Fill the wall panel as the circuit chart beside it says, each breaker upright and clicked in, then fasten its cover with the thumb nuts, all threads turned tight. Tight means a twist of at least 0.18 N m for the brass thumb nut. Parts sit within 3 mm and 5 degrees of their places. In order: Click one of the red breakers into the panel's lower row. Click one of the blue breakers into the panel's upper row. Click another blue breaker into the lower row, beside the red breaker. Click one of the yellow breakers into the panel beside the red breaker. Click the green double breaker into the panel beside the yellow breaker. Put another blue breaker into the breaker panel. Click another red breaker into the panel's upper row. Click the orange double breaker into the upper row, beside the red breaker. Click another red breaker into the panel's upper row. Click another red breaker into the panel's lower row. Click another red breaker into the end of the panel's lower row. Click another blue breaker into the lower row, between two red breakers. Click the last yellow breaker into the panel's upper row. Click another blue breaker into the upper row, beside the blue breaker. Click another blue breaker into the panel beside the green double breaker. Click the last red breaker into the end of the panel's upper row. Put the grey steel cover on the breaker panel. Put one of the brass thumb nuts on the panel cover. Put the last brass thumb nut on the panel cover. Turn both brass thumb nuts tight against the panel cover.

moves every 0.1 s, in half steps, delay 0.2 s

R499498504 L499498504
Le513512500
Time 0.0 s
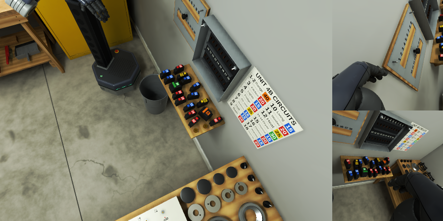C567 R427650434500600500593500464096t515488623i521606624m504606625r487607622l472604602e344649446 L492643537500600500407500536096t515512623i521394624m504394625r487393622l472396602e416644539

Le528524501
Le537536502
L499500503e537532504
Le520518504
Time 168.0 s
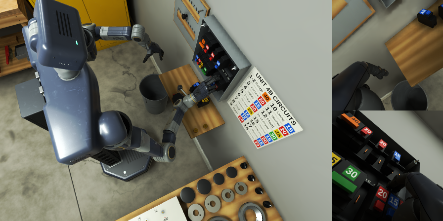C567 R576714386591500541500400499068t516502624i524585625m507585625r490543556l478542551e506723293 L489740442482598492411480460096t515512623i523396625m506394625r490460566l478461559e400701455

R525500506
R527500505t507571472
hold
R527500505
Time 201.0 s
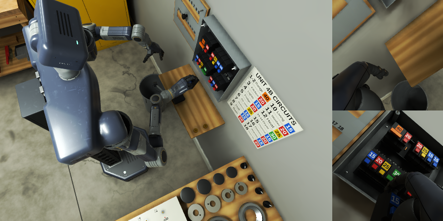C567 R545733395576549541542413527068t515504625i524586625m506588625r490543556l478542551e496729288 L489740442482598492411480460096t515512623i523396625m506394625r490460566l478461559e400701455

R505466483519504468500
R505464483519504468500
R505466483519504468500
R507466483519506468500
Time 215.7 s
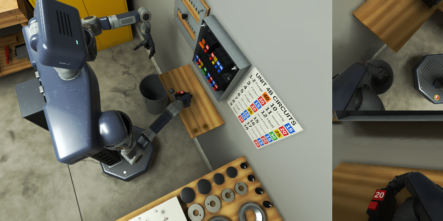C567 R534770392482576562595498530068t514503624i523585626m506586625r490543556l478541551e466738294 L472747461444575464419441502096t515512623i523396625m506394625r490460566l478461559e405694460

R502506495522502507500
Rt508572469
R499500496503500501500
Rt507571471
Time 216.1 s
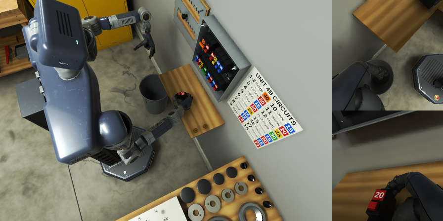C567 R535771392479560577596500527068t515502624i523585625m506585625r490543556l478541551e461738294 L472747461444575464419441502096t515512623i523396625m506394625r490460566l478461559e405694460

R499498498
R499502498
R499510498501500502500t508573469
R499512498
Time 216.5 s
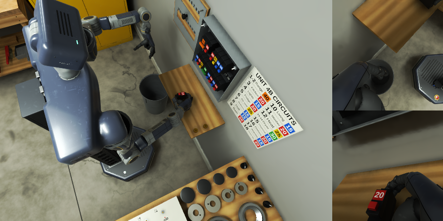C567 R535771392479559578596500527068t515502624i523585625m506585625r490543556l478541551e461738294 L472747461444575464419441502096t515512623i523396625m506394625r490460566l478461559e405694460

R499510496
R497506497
R499502496
hold
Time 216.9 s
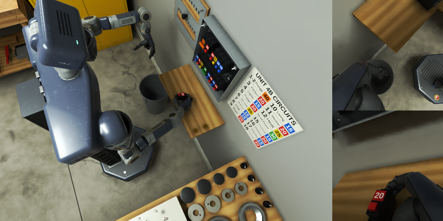C567 R535774392478559578596501527068t514501624i523584625m506585625r490543556l478541551e462738294 L472747461444575464419441502096t515512623i523396625m506394625r490460566l478461559e405694460

hold
Rt506560483i498473495m500474492
Rt501522500i499491500m500491499
Rt500499500i500501500m500501500
R499500498t499497500i500501500m499501500
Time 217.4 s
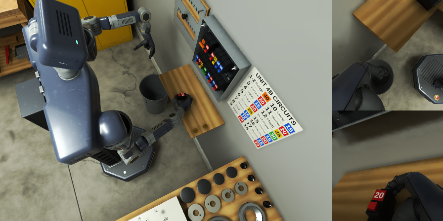C567 R535774392478559578596501527068t515502624i524585625m506585625r490543556l478541551e462738294 L472747461444575464419441502096t515512623i523396625m506394625r490460566l478461559e405694460

Rt499496500i500502500m499502500
Rt499497500i500503500m500503500
Rt500492499i500513500m500513500r500500503l500500503
Rt500495500r500499504l500499503
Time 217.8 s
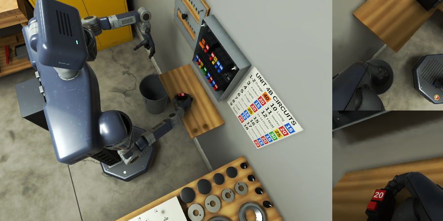C567 R535774392478559578596501527074t515498624i524587625m506587625r490543556l478541551e462738294 L472747461444575464419441502096t515512623i523396625m506394625r490460566l478461559e405694460

Rt500498500r500498507l501498506
Rl500499503
Rr500500503
Rr500500502l500500502
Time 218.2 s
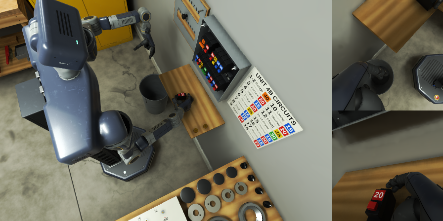C567 R535774392478559578596501527093t515492624i524600626m506599625r490542560l478540554e462738294 L472747461444575464419441502096t515512623i523396625m506394625r490460566l478461559e405694460

Rr500500502
R499498498
R497496499497500499500r500500502l501500501
R497496499488500496500r500499501l501500501
R496496501479500495500
